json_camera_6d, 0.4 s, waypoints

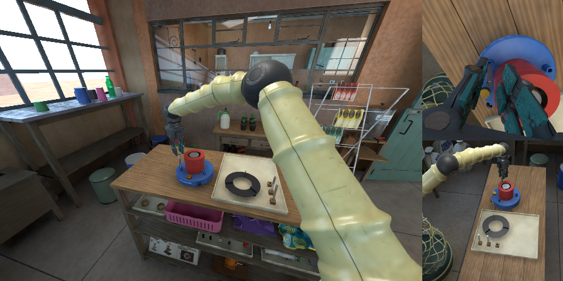R -189 56 813, 0 89 45, 82 -26 51, 24. Camera 1434, 0 -90 -44
{"arm": {"position": [-0.189, 0.056, 0.813], "rotation": [-0.572, -0.368, 0.733, 0.820, -0.260, 0.510], "gripper": 0.024}}

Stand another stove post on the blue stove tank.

{"arm": {"position": [-0.119, 0.041, 0.784], "rotation": [-0.573, -0.368, 0.733, 0.820, -0.261, 0.510], "gripper": 0.026}}
